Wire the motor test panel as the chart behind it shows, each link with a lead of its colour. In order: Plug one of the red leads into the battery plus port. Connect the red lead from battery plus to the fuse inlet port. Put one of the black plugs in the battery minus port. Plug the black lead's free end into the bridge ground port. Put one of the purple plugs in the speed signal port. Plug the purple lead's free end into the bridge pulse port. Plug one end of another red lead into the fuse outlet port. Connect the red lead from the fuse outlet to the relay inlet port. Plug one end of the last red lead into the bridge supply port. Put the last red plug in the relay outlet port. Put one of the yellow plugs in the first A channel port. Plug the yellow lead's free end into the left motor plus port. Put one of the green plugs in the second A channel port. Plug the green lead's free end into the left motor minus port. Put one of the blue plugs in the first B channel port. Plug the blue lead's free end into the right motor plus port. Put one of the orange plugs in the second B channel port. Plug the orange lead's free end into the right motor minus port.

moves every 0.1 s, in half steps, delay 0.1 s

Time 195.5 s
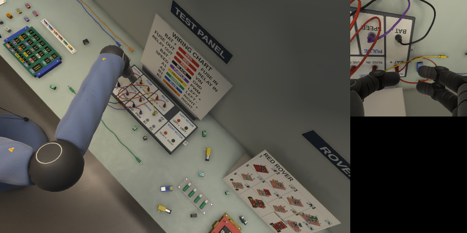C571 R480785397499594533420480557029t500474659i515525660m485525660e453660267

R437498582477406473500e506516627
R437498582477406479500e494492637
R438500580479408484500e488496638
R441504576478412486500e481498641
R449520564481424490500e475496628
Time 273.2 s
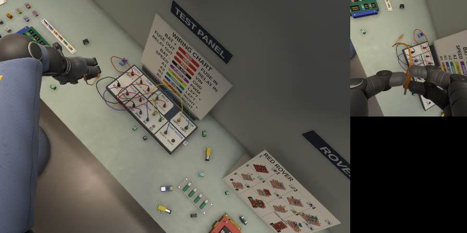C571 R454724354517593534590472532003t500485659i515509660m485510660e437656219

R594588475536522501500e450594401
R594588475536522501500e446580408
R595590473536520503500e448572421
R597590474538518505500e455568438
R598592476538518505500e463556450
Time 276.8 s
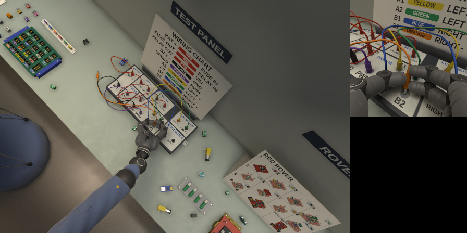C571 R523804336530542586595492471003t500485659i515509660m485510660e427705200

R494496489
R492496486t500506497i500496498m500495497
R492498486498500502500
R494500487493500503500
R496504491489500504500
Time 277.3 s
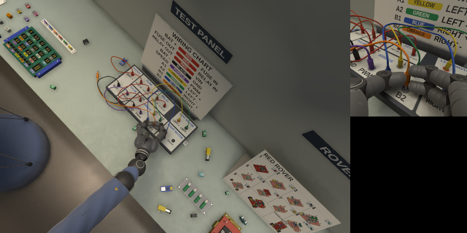C571 R522804334530543585595492471003t500484660i515509660m485511661e426704198

R497506495485500505500
R498508498480500506500
R498510498478500506500
R498514500478500506500
R498518500482500507500
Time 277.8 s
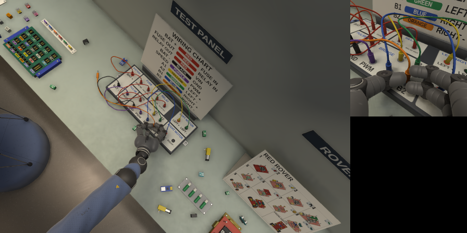C571 R522805332528555579596492472001t500485659i515510660m485506658e427701199

R498522502485500505500
R498524502487500504500
hold
R496518499
R496502501502500500500
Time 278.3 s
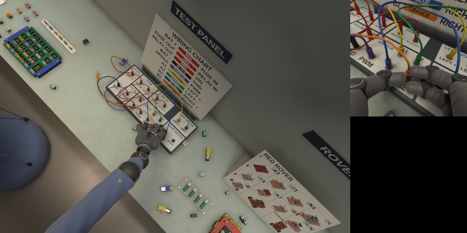C571 R522807331526564573596493472002t500484659i515510657m485506658e429699201

R497494504504500499500e502498502
R497486504
R497482506500500498500
hold
R499486504
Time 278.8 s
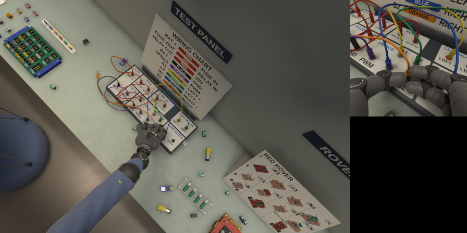C571 R522806331526562574596493472001t500485659i515510660m485506658e428698200

Ri500495498m500499500
hold
R498496500i500495498
hold
hold
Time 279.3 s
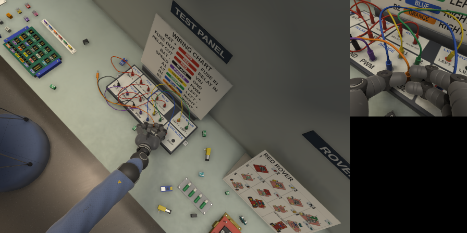C571 R521805331526562574596493472000t500485659i515509660m485505658e428698200

R498496502
hold
R498496500t500506497
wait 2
Ri500494497
R498496502t500504497i500497498m500502501
R499494504t500497498i500505499m500509502
R499492504t500491500i500513499m500517502
Rt500489501i500514500m500517502
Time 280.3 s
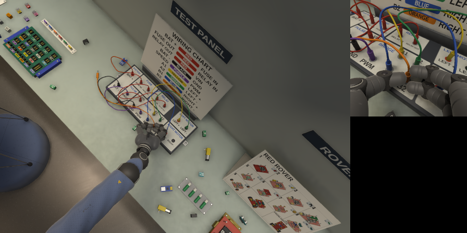C571 R522805332526562574596493472004t500484658i515512660m485509659e428698200

Rt500491501m500512501
hold
Rt500499499
hold
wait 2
R496494497
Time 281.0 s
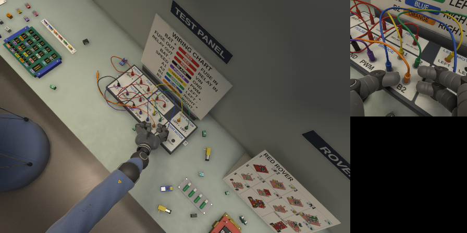C571 R522805332526562574596493472028t500474658i515524660m485524660e428698200

R495488493
R492474486
R490458480
R482440478497494495500
R472428485492488488500
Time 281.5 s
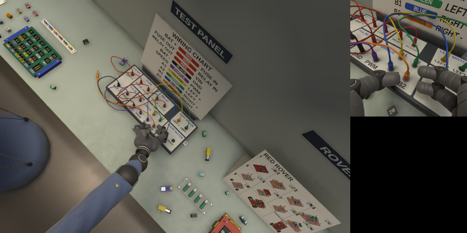C571 R520799328526562574596492473028t500474658i515524660m485524660e426696197

R454432505481474474500
R433448530467458461500e500472498
R419462550458442451500e517470516
R411472560455432447500e525474529
R408478566453424446500e537474542
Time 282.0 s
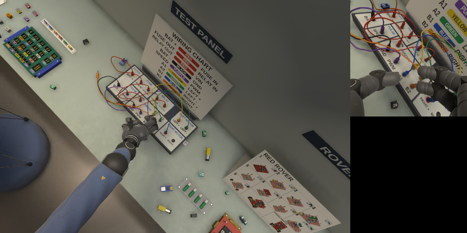C571 R505786333523572565590459513028t500474658i515524660m485524660e423689193

R411482572453420448500e549470564
R415490579454418452500e561466585
R421496585455416457500e568460603
R424496589457414461500e570454615
R424498589458412465500e568452631
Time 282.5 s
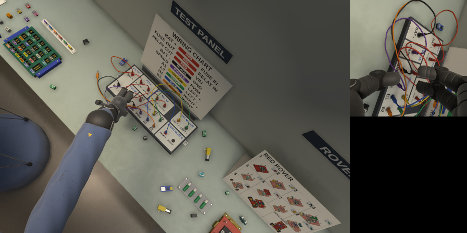C571 R483783353516587547529450581028t500474658i515524660m485524660e435680209

R426496588461410470500e562452642
R425496585462410474500e554460641
R427498584466412477500e547482639
R430498580467412481500e540496642
R434498579468412488500e531484646
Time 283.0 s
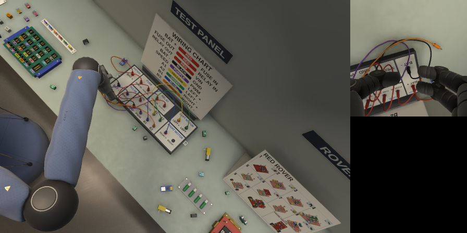C571 R463784375509596526446483582028t500474658i515524660m485524660e451670245

R438500578471412492500e520468650
R445502575473412495500e510464649
R455508567476416497500e502470637
R465518556480426500500
R476534538485448501500
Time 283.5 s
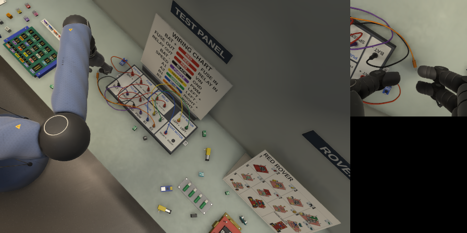C571 R449786394502600506402500519028t500474658i515524660m485524660e455662285

R486550522492470500500
R494562509496486499500
R495566503500494500500
R495564503500496500500
R495558503e504552511
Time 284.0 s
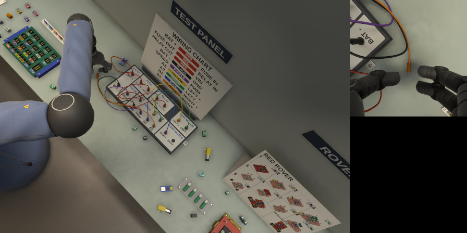C571 R447801398500600500400500497028t500474658i515524660m485524660e455668300

R497540504e503540507
R498524502e502526502
R498508502e502516498
R496502499500498500500e502510498
hold
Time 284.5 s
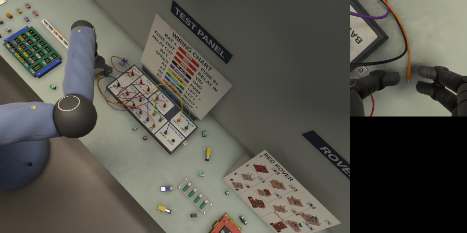C571 R447810398500600500400500496028t500474658i515524660m485524660e456676302

hold
hold
R498500502t500502500i500499500m500499500
R496518501500502500500t500506500i500495500m500495500
R494536501
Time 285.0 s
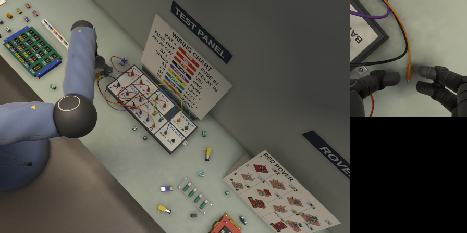C571 R447810399500600500400500495027t500475658i515524660m485524660e456676302

R494540501500502500500i500495500m500495500
R496532501t500503500i500495500m500495500
R496518499i500495500m500495500
R496508499t500503500i500495500m500495500
Rt500503500i500495500m500495500
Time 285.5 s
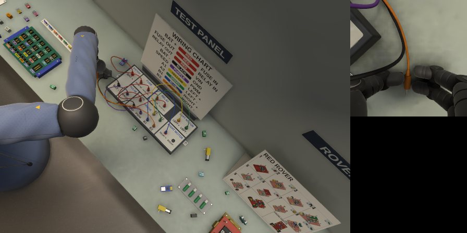C571 R446819399500600500400500497013t500481659i515516660m485516660e456682304

Rt500504500i500495500m500495500
Rt500504500i500495500m500495500
Rt500499500i500495500m500500499
R498500500t500501499i500499499m500498499
Rt500503498i500497498m500496498
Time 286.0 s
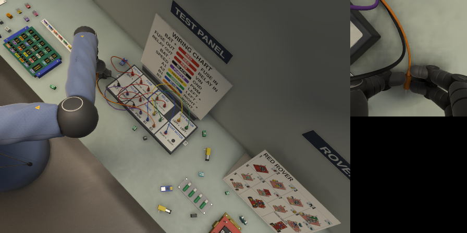C571 R446819399500600500400500496006t500483659i515511661m485513660e456683304

Rt500504498
hold
hold
R498494502
R498486500
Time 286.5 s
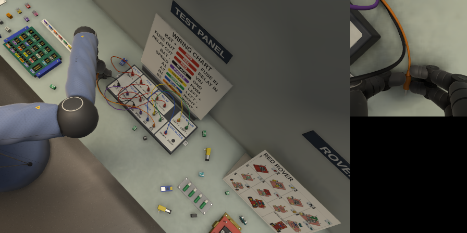C571 R446819399500600500400500496005t500484658i515511660m485512660e456683304

R498468498502506498500
R501448496504514499500
R502420490509530498500
R507398483515546499500e503460419
R510380478520560500500
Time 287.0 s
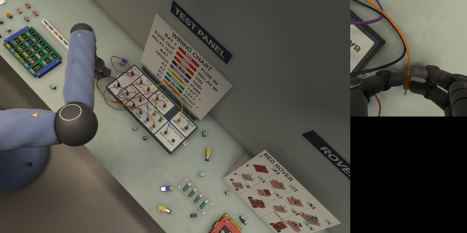C571 R447806397502600505401501513005t500484658i515511660m485511660e457678297

R511374474524566505500
R516378470525570507500e492476380
R525392464527570509500e487484377
R545422447528568514500e479506364
R563454429528568515500e470516348
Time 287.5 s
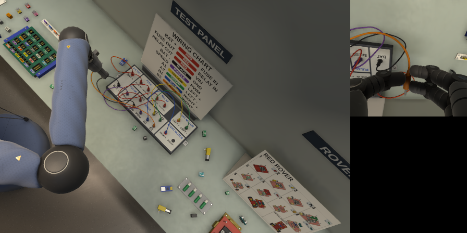C571 R453775389507596526428487568005t500484658i515511660m485511660e455669266

R577478415529566518500e460524346
R584490410529564520500e454538349
R587498407530562522500e446548355
R589500407530562524500e441548362
R589498405531562528500e437542374
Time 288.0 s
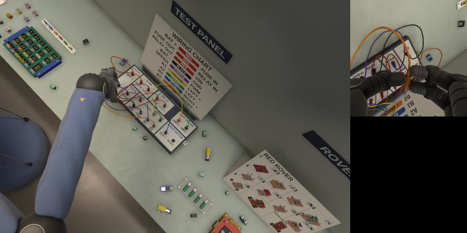C571 R478771364512588547489454588005t500484658i515511660m485511660e441678220

R589496405533560531500e436540390
R590496403534558533500e435534402
R590498403534556533500e441528413
R589498405534554535500e446526431
R589500407535552539500e458522445
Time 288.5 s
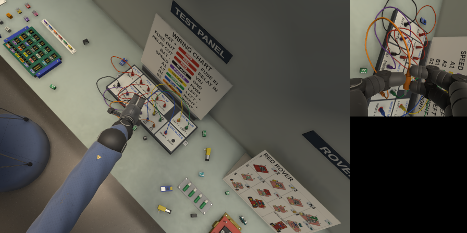C571 R500771341515576563544438564005t500484658i515511660m485511660e428685199

R595504418538552544500
R600512434540552548500
R606528455542552555500
R613540475546552560500
R604550487542546557500
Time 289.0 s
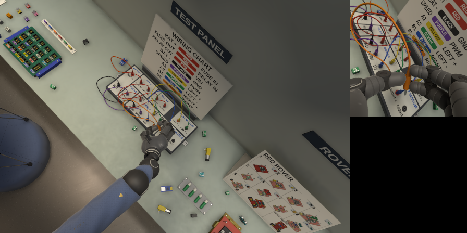C571 R528775323519558579590457510005t500484658i515511660m485511660e422691192

R589554493537538550500
R562558498528526536500e527552548
R533562500517516519500
R515560505508508510500
R506560503505506505500
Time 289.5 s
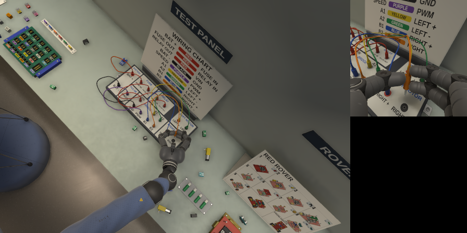C571 R547791320521544587598493479005t500484658i515511660m485511660e430704203

R503546505504504503500
R502530502
R500510502
R496502501
hold
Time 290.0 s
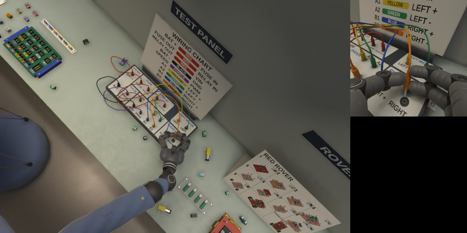C571 R548800321522543588597496478005t500484658i515511660m485511660e431711208

hold
R496500497e500518502
R495504495499498496500e500518502
R493508493e501514504
R495504493499498496500e504508509
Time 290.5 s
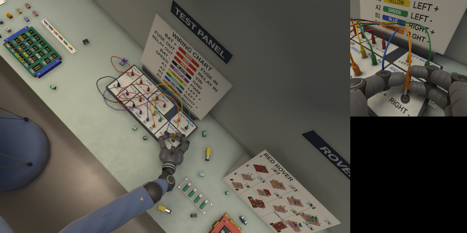C571 R548802320522543588597494478005t500484658i515511660m485511660e431712207

R494510497e504512511
R498508502e506514513
R498506502e508512514
R496500497
R495496493t500503499
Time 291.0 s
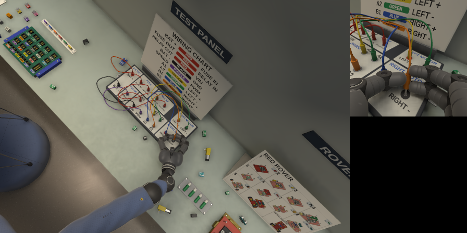C571 R548804319522543588598493479004t500485658i515510660m485511660e431713207

R494496491t500504499i500498499
R494496489t500504498i500497499m500496498
R494496487t500505497i500496498m500495498
R495498485
R495500485496500501500
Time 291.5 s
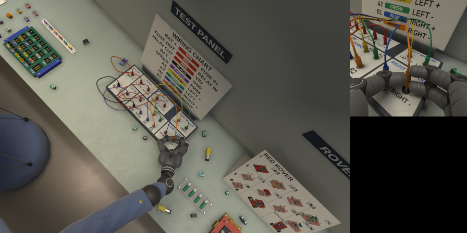C571 R547804317522543588598493479004t500484659i515509659m485511660e430712206

R496502489489500502500
R497504493483500503500
R497508493479500504500
R497512493477500506500
R498514498478500506500
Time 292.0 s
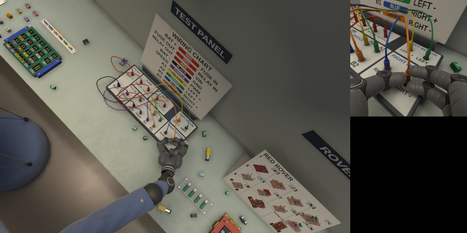C571 R546806314521555581598493480002t500484659i515509659m485507658e432707206

R496518497483500505500
R496522499485500503500
R496524499487500504500
hold
R496512499
